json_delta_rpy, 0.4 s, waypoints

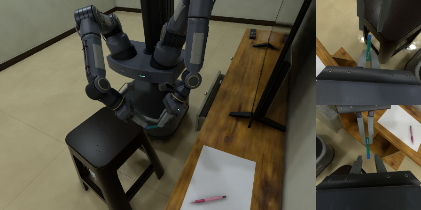R 486 256 131, -25 58 -78, 73 64 24, 34. L 444 313 106, 55 -36 -75, -73 -64 -23, 10. Camera 888 581 699, -62 -38 -69, -47 88 -7

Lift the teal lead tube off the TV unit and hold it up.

{"right": {"position": {"x": -4.0, "y": 8.7, "z": -12.1}, "rotation": {"roll": -0.3, "pitch": -0.1, "yaw": 0.0}}, "left": {"position": {"x": 0.2, "y": 0.4, "z": 0.0}, "rotation": {"roll": 0.0, "pitch": 0.0, "yaw": 0.1}, "grip": 0.00}}
